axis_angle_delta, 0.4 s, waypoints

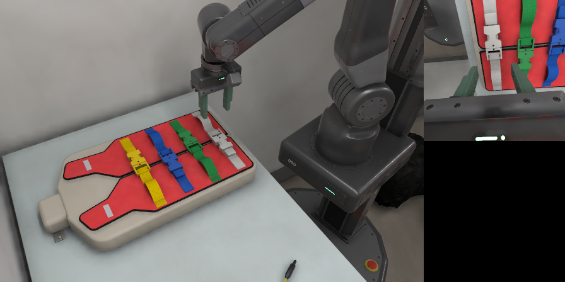R 322 -228 149, 0 0 -100, 98 -18 0, 55. Camera 798 310 746, -47 -54 -70, -76 65 1

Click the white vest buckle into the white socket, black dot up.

position: -0.1 0.0 3.2; gripper: 11.0
